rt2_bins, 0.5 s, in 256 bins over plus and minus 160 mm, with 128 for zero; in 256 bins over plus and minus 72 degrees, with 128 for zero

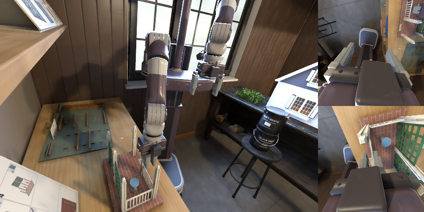R 559 -224 992, 1 -1 -100, 34 -94 1, 19. L 414 0 1243, 0 0 -100, 0 -100 0, 94. Base. Camera 947 -291 1448, -87 17 -46, 14 98 11

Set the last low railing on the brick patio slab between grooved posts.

0 94 98 194 128 127 127 168 128 128 128 128 128 128 0 128 128 128
